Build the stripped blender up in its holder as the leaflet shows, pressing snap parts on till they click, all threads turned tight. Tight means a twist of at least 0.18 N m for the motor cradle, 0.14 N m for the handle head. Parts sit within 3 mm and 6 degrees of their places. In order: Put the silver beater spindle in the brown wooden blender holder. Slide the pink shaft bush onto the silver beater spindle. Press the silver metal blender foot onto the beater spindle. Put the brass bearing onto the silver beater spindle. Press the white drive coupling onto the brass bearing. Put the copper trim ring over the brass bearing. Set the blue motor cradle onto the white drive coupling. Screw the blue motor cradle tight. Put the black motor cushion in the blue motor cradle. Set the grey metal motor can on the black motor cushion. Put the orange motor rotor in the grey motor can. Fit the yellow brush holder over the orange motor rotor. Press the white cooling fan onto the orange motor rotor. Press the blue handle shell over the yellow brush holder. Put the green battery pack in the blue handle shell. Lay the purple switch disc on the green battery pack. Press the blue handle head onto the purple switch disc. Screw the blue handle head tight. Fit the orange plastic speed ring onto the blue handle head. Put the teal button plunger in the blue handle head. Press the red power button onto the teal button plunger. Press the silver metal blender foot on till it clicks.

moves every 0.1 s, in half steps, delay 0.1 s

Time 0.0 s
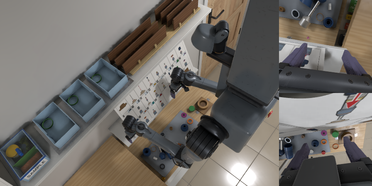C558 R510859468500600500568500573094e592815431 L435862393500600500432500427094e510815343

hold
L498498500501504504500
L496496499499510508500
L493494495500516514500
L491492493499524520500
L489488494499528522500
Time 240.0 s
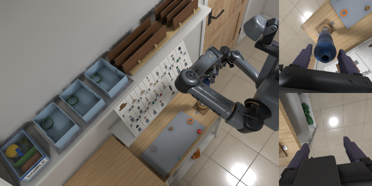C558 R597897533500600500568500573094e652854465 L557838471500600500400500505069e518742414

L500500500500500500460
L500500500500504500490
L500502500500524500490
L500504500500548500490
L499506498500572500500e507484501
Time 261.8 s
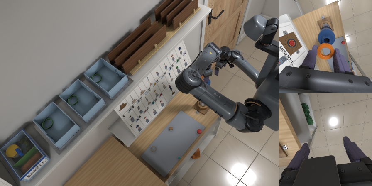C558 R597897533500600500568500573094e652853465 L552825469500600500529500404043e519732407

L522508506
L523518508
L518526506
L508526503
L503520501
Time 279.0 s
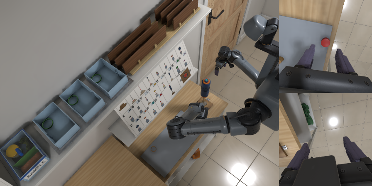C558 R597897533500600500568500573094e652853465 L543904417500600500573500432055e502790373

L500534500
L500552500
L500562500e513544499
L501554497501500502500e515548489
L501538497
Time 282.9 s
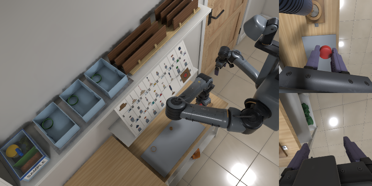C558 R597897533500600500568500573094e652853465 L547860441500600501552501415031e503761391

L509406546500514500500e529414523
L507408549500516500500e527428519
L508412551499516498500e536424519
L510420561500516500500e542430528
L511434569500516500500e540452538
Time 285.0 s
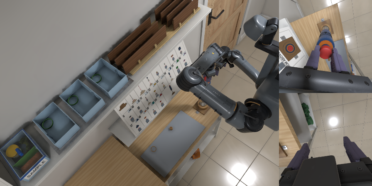C558 R597897533500600500568500573094e652853465 L557831471500600500530500404031e520736412

L500512500
L500508500
L500504500
hold
hold
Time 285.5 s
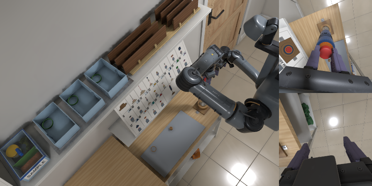C558 R597897533500600500568500573094e652853465 L557833471500600500530500404031e520737413

L499508498
L501514497
L502520495
L501522493
L501524493
hold
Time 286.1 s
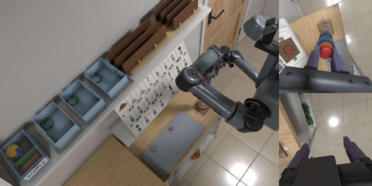C558 R597897533500600500568500573094e652853465 L557834471500600501529501404032e520737413

hold
hold
L502512495
L501506497497500499516
hold
hold
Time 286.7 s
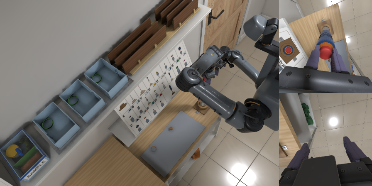C558 R597897533500600500568500573094e652853465 L557834471500600500529500404031e520737413

hold
L501504497
hold
hold
L496496495
L494486492
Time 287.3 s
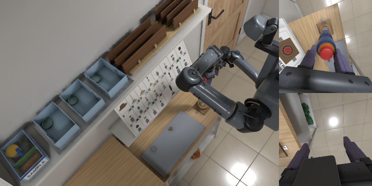C558 R597897533500600500568500573094e652853465 L557835471500600500529500404047e520737413

L496470495
L494460496502500499500
L474466485505498491500
L453478472508494482489
L449506467511492474500
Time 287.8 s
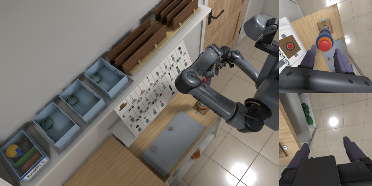C558 R597897533500600500568500573094e652853465 L554827469503600502530501405047e517734406

L456534473514494470500
L473560483514494470500
L488578492514492470500e466572445
L499590498514492470500e473576457
L503594501515492470500
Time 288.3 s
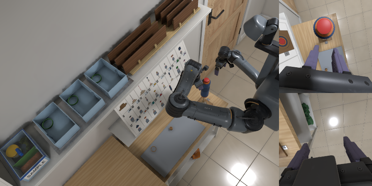C558 R597897533500600500568500573094e651854465 L545841462531594516538503407036e502754382

L503594503515492470500
L503594501514492470500
L503594501514492470500
L501596502515492470500
L501596502515492468500
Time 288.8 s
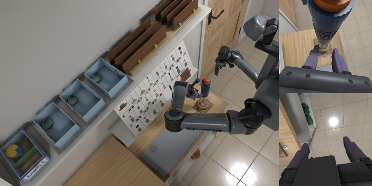C558 R597897533500600500568500573094e651854465 L545866463554578530545503411036e500777375

L503592503515492470500
L502592504515492470500
L502590504514492470500
L501572502512494478500
L503550501508496484500
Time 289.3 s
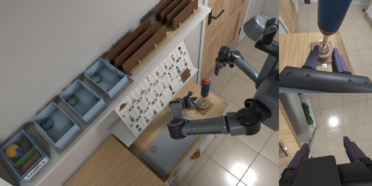C558 R597897533500600500568500573094e651854465 L545890463570557543552501414036e504796375

L500526500
L501508502501498497500
hold
hold
L515500511
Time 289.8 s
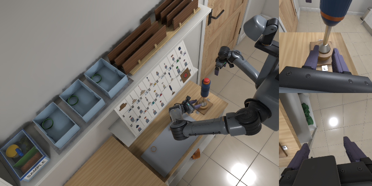C558 R597897533500600500568500573094e651854465 L546896463573550546553500415036e507803376

L531500522
L539500527
L539500525
L536500524
L533500523
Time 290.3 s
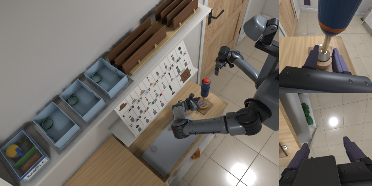C558 R597897533500600500568500573094e651854465 L553896469573550546553500415036e508805380

L521500515
hold
L500500500
L500500500501500502464
hold
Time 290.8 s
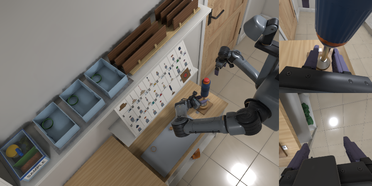C558 R597897533500600500568500573094e651854465 L558896472573550546554500416036e509807382

hold
hold
hold
hold
L500500500
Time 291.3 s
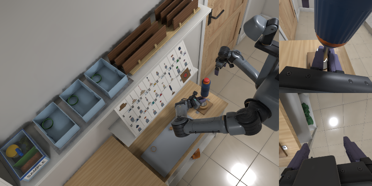C558 R597897533500600500568500573094e651854465 L558896472573550546554500416015e509806382

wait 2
L501506497
L502512495
L502518490
L504522490
L504524488500500500500
hold
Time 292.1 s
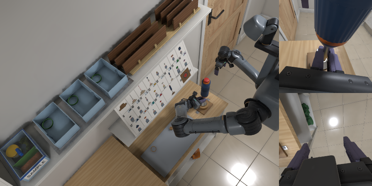C558 R597897533500600500568500573094e652853465 L558896472574549547553500416015e509807381

hold
L501516493
L500510496498500505525
L500508496
hold
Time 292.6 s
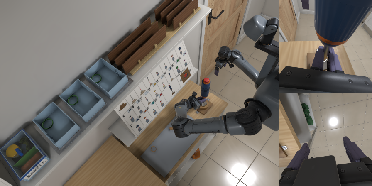C558 R597897533500600500568500573094e652854465 L558897472574548547554500416015e509808381

hold
hold
hold
L498500501
L486498493
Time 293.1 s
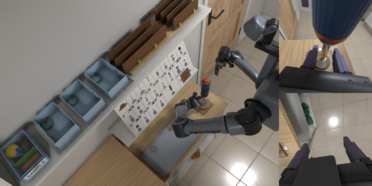C558 R597897533500600500568500573094e651854465 L558898471573550547554501416040e509807381

L472498484
L453496472
L441492464500500500540
L435480460498500501540
L433464459498500501540
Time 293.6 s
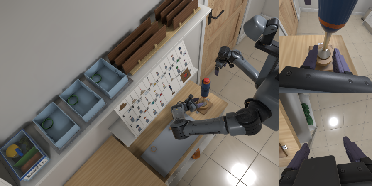C558 R597897533500600500568500573094e651854465 L549896466573550547554501416040e507804377

L434444462500500500540
L441432464499502498540
L455438471499502498539
L470456480
L486478488500500500500
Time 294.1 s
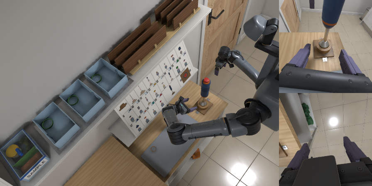C558 R597897533500600500568500573094e651854465 L532882456573550546553500415084e502792367

hold
hold
hold
hold
hold
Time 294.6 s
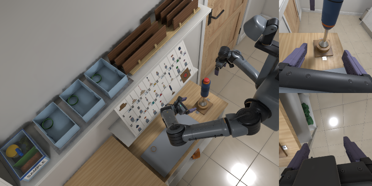C558 R597897533500600500568500573094e651854465 L531879454573550546553500416094e502790365

hold
hold
hold
hold
hold
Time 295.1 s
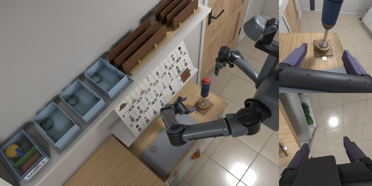C558 R597897533500600500568500573094e651854465 L531879454573550546553500415094e502790365

done
